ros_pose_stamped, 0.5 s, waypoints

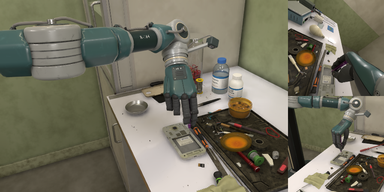R 652 -299 82, 1 -13 -99, -34 -93 12, 0, tips 15 40 124, 25 56 126, 6 50 124, -10 41 61, -21 40 55. Camera 398 -757 447, 26 83 -49, 94 -33 -8
pose: {position: {x: 0.6520, y: -0.2989, z: 0.0820}, orientation: {x: 0.983, y: -0.172, z: 0.017, w: 0.064}}
gripper: {position: 0.0000}
thumb: {thumb_x: 0.0147, thumb_y: 0.0400, thumb_z: 0.1238}
index: {index_x: 0.0245, index_y: 0.0557, index_z: 0.1258}
middle: {middle_x: 0.0060, middle_y: 0.0504, middle_z: 0.1244}
ring: {ring_x: -0.0096, ring_y: 0.0410, ring_z: 0.0614}
little: {little_x: -0.0213, little_y: 0.0405, little_z: 0.0551}

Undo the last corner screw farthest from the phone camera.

pose: {position: {x: 0.6604, y: -0.3188, z: 0.0745}, orientation: {x: 0.954, y: -0.291, z: 0.010, w: 0.066}}
thumb: {thumb_x: 0.0150, thumb_y: 0.0424, thumb_z: 0.1231}
index: {index_x: 0.0237, index_y: 0.0527, index_z: 0.1248}
middle: {middle_x: 0.0061, middle_y: 0.0504, middle_z: 0.1243}
ring: {ring_x: -0.0097, ring_y: 0.0411, ring_z: 0.0613}
little: {little_x: -0.0207, little_y: 0.0401, little_z: 0.0556}
